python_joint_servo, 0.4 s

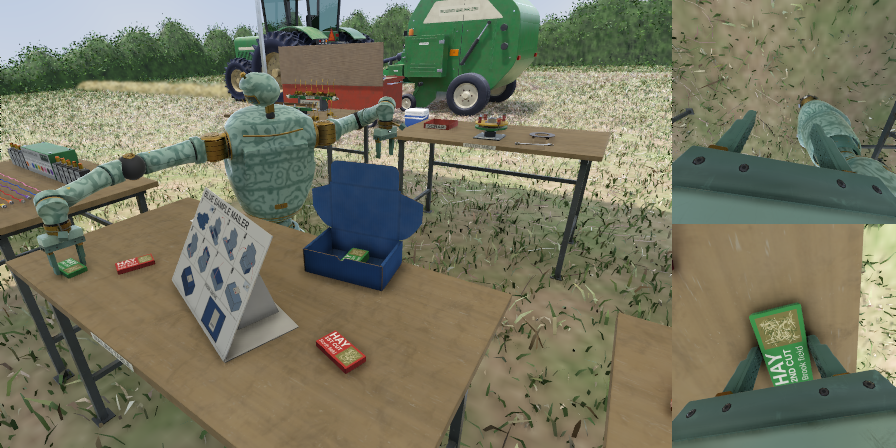R joints 101 79 -99 34 -108 94 -104, 396 -774 15, 2 -5 -100, 51 -86 5, 65. L joints 109 129 -69 133 -128 139 -30, 218 502 164, -1 0 -100, 30 -95 0, 76. Torso joints 178. Base. Camera 1726 -413 623, -83 36 -42, 41 91 -4
right.servo_j([1.761, 1.370, -1.725, 0.593, -1.879, 1.634, -1.814])
right.gripper.move(0.065)
left.servo_j([1.902, 2.252, -1.206, 2.314, -2.231, 2.419, -0.523])
left.gripper.move(0.076)
torso.move(0.178)
base.move(0.000, 0.000, 0.000)

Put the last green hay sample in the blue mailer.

right.servo_j([1.761, 1.376, -1.725, 0.604, -1.883, 1.630, -1.807])
right.gripper.move(0.061)
